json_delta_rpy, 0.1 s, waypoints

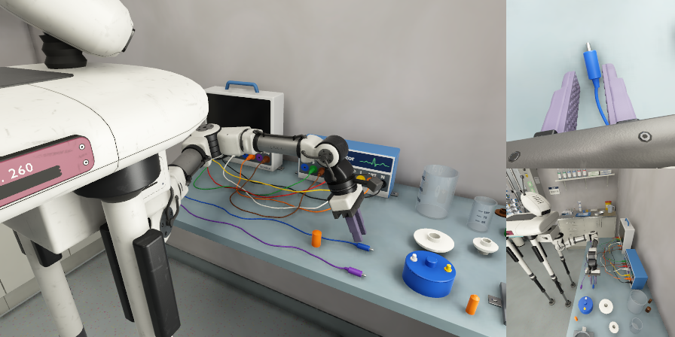R 602 -349 43, 0 -40 -92, -100 1 0, 24. Base. Camera -103 -472 535, 77 47 -42, 51 -86 -2

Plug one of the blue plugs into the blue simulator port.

{"arm": {"position": {"x": -2.0, "y": -8.9, "z": -12.5}, "rotation": {"roll": 0.2, "pitch": -0.1, "yaw": 0.4}}, "base": {"forward": 0.4, "left": -0.1, "turn_left": 0.0}}
